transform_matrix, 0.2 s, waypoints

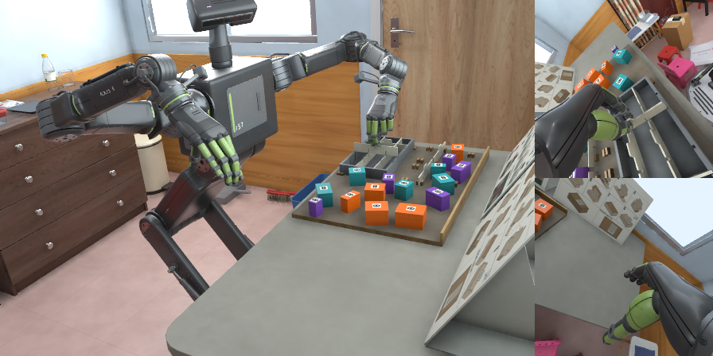R 377 -441 251, 0 0 -100, 100 0 0, 96, tips 15 -12 123, 21 106 124, 4 106 125, -13 107 122, -28 104 102. L 401 210 86, 3 -6 -100, -11 99 -6, 0, tips 15 -41 125, 24 -54 125, 7 -54 126, -10 -43 56, -22 -42 51. Camera 1075 -1122 658, -58 70 -41, 79 60 -10
right matrix: -0.001 1.000 -0.001 0.377 1.000 0.001 0.002 -0.441 0.002 -0.001 -1.000 0.251; gripper: 0.096; thumb: 0.015 -0.012 0.123; index: 0.021 0.106 0.124; middle: 0.004 0.106 0.125; ring: -0.013 0.107 0.122; little: -0.028 0.104 0.102
left matrix: -0.994 -0.106 0.034 0.401 -0.108 0.992 -0.059 0.210 -0.028 -0.062 -0.998 0.086; gripper: 0.000; thumb: 0.015 -0.041 0.125; index: 0.024 -0.054 0.125; middle: 0.007 -0.054 0.126; ring: -0.010 -0.043 0.056; little: -0.022 -0.042 0.051

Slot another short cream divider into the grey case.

right matrix: -0.002 1.000 -0.001 0.377 1.000 0.002 0.003 -0.441 0.003 -0.001 -1.000 0.251
left matrix: -0.994 -0.106 0.034 0.401 -0.107 0.993 -0.058 0.210 -0.027 -0.061 -0.998 0.079; thumb: 0.017 -0.053 0.121; index: 0.022 -0.048 0.123; middle: 0.006 -0.048 0.123; ring: -0.010 -0.042 0.056
